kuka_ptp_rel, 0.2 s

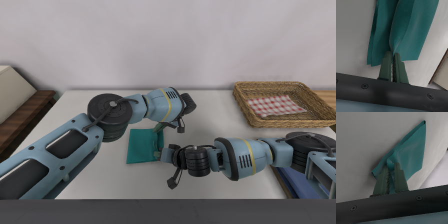R joints 86 31 -99 122 19 -48 115, 385 42 25, 35 64 -68, -7 74 67, 11. L joints 107 -14 -118 45 90 -106 68, 508 59 26, -18 66 -73, -8 73 67, 4. Torso joints 404. Base. Head 0 50. Camera 192 -1 544, 64 0 -77, 0 -100 0

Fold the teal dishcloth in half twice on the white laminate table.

R: PTP_REL {A1 -0.01, A2 0.12, A3 0.00, A4 0.06, A5 -0.03, A6 0.09, A7 0.00}
R: GRIP(7.5)
L: PTP_REL {A1 -0.04, A2 -0.15, A3 -0.03, A4 -0.22, A5 0.00, A6 -0.05, A7 -0.07}
L: GRIP(2.4)
